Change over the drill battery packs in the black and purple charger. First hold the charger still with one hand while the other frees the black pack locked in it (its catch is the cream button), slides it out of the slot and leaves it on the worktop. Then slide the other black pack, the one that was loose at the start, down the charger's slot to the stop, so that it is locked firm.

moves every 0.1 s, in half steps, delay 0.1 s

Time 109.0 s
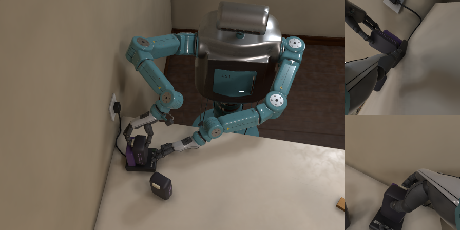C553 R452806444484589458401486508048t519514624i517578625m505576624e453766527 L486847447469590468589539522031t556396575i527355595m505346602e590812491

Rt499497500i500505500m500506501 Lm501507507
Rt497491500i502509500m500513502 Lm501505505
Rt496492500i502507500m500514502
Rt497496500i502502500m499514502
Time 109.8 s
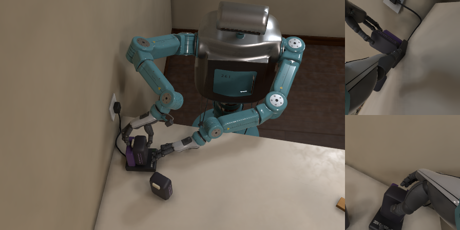C553 R452806444484589458401486508066t515508624i521584625m504595625e453766527 L486847447469590468589539522031t556396575i527355595m504347602e590812491

R498466496502500498500t500504500i500497500m500498500e512480503
R498476492510500495500t500506500i500495500m500493500
R499490490520500491500i500495500m500489500
R499498488523502489500t500505500i500495500m500488500
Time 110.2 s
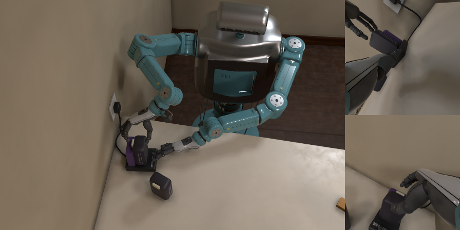C553 R452799444487593465401489507056t515513624i521580625m504587625e457762526 L486847447469590468589539522031t556396575i527355595m504347602e590813491

R499498488524502491500i500495500m500488500
R499498488524502491500t500504500m500495500
R501498490522502491500t500499501i500499500m500500499
R500502492514500493500t500511499i500492499m500497499
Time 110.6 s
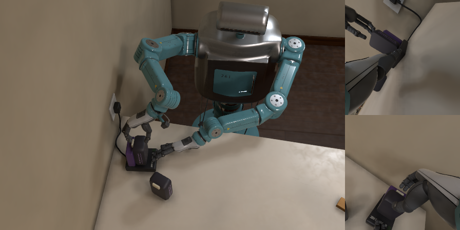C553 R453798443493598479400495508045t515517624i521576625m504577625e462763521 L486847447469590468589539522031t556396575i527355595m504347602e590813491

Rt500501500i500499500m500497500
R496504496t500509499i500494499m500496500
Rt501519496i500487498m500492499
Rt500503500i500496500m500496500
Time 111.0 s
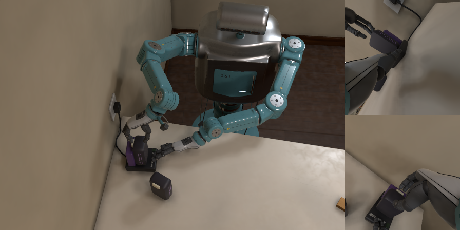C553 R453798443495598483400496507028t516527623i521567624m504573625e465763519 L486847447469590468589539522031t556396575i527355595m504347602e590813491

Rt500500501i500499501m500493501
R498504496t499497502i500500501m500495501
hold
Rt500503501i500496501m500495500
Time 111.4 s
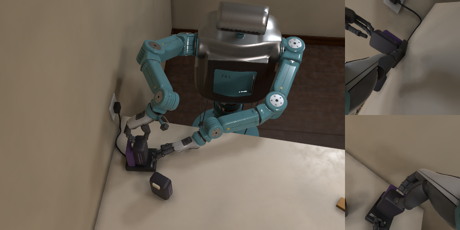C553 R453798443495598483400496507022t515529624i521564625m504566625e465763519 L486847447469590468589539522031t556396575i527355595m504347602e590813491

Rt501509498i500495499m500496499
Rt503526490i499483494m500490496
Rt499500500i500501500m500499500
Rt499492503i500505502 Li506532524
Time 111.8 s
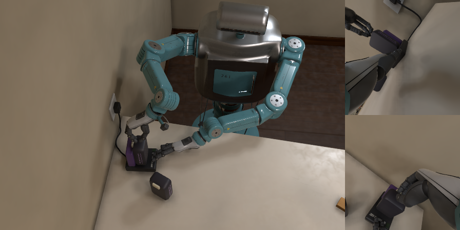C553 R453798443495598483400496507000t517544620i520554623m504559623e465763519 L486847447469590468589539522031t556396575i527355595m504347602e590813491

hold
hold
hold
R498510496
R498516496
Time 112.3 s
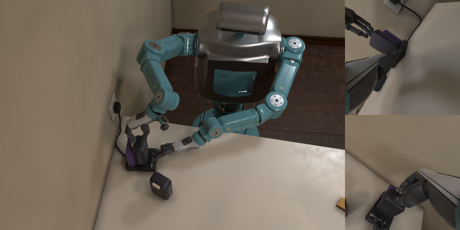C553 R453798443495598483400496507015t515532625i521562625m504562625e465763519 L486847447469589468589539522031t556396575i527355595m504347602e590813491

R496520496
R496520496
R498520496
R498526494
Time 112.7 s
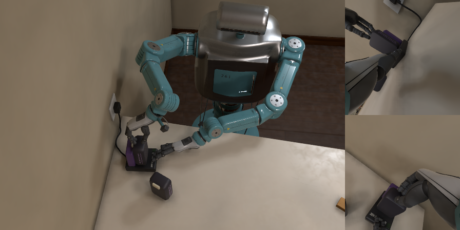C553 R453800443495598482400496508015t515532625i521562625m504561625e463764519 L486847447469590468589539522030t556396575i527355595m504347602e590813491

R498534494
R498544494
R498554494t499499500m499501502
R496562494t499499500
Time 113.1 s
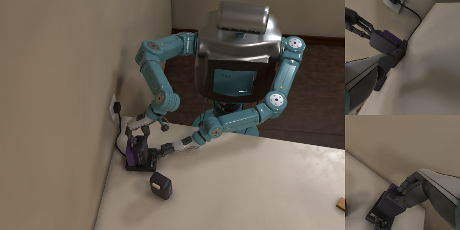C553 R453800443494598481400496507015t516532624i521562625m505562624e463764520 L486847447469590468589539523031t556396575i527355595m504347602e590812491

R496568492
R493508490502500500500t499497500i500501500m499501503 L496508492502500500500
Lm501505505
R496510492498500500500m499502503 Li504528519m500500501
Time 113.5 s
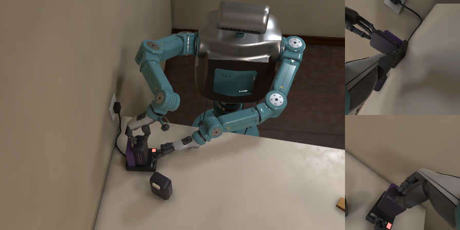C553 R453800443495598481400496507016t516531624i521562625m504562624e463765519 L486846447466589469588542524027t556396575i529359599m505349605e590813491

R500510500t501499501 Li503524515m499496496
L504522500499500486500i502522514
Rt500498501i500502500m499502501 Lm499497497
R500502498m500503500 L508514502i499520513m500497496e498482500
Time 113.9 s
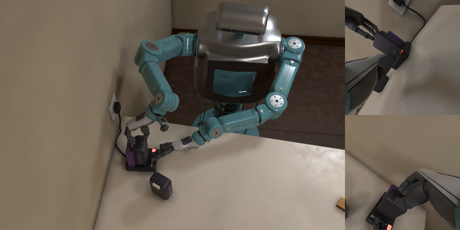C553 R453800442494598480400495507018t515530624i521563625m504563627e462765520 L485845446465588468587543523025t556396575i531364604m504349606e590813491

R502492498i500501500m500502500 L512500503i499519512m500497496e508468494
R508476500t501492500i500506500m501506499 L525480511i501517512m500499499e523464487
R516460505t501489500i500511500m501510499 L537462520i501515510
R527452515t500485500i500515500m500514499 L552452537i500512507m500501501
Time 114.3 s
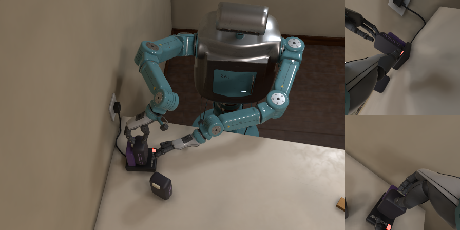C553 R453798442495598481400496507024t515527625i521565625m504567626e463764520 L487842447468589468588540524023t556396575i531371609m504346601e593808489

R535452522t500484500i500517500m500516500 L561448553i496491494m500499499
R539460522t500483500i500517500m500517500 L563454555i496482488m500499499
R537470518t500482500i500518500m500518500 L557462549i496482487m500501500
R523484513t500482499i500516500m500518500 L540476534m500502501
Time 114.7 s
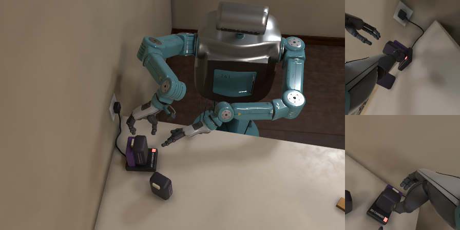C553 R460788446494598480400496507062t515508625i521586626m504586626e466759522 L499831457469590468589539523024t556396575i528370609m504345601e607803485

R510492507t500485498i500511499m500515499 L521486519i499492492m500501500
R504498502i500508498
L502500502
hold
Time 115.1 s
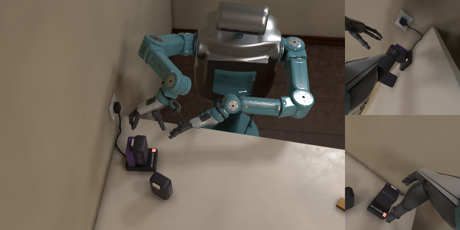C553 R464785448494598480400496507096t515488623i521601626m504606625e467757522 L505828462470590468589538523029t556396575i526357598m504347602e613802484

hold
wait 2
R500500502
L498502500
R502500502
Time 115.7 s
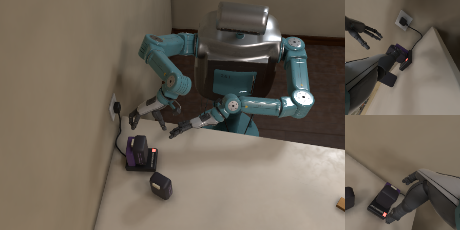C553 R464785448494598481400496507096t515488623i521603625m504606625e467757522 L505828462470590469589538523029t556396575i526357597m504347602e613802484

hold
hold
hold
hold
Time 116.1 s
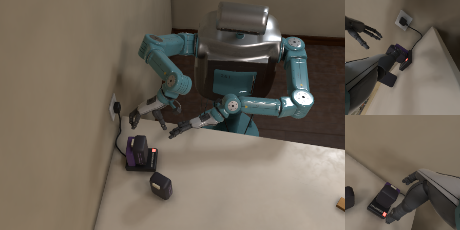C553 R464785448494598480400496507096t515488623i521603625m504606625e467757522 L505828462470590469589538523029t556396575i526357597m504347602e613802484

hold
hold
hold
hold
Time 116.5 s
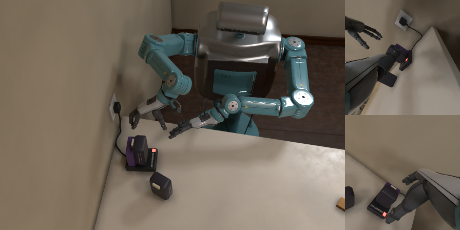C553 R464785448494598480400496507096t515488623i521603625m504606625e467757522 L505828462470590469589538523029t556396575i526357597m504347602e613802484

hold
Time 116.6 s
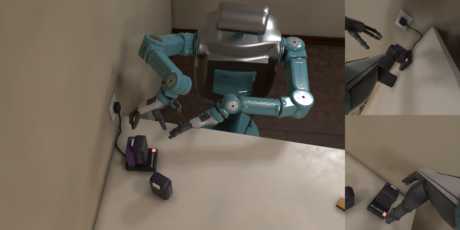C553 R464785448494598481400496507096t515488623i521603625m504606625e467757522 L505828462470590469589538523029t556396575i526357597m504347602e613802484

hold
hold
hold
hold
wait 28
done
